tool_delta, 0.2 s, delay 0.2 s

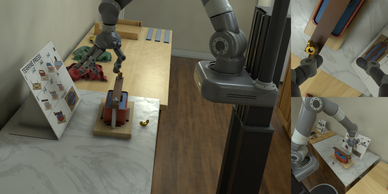R -106 633 1826, 0 100 0, -88 0 -48, 69, tips 0 -47 174, 30 125 157, 0 46 177, -30 125 157. Base. Camera 1654, 4 38 93, 99 -11 0

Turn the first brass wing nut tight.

R531462500499500468501t500500500i500500500m500500500r500500500 B500500500
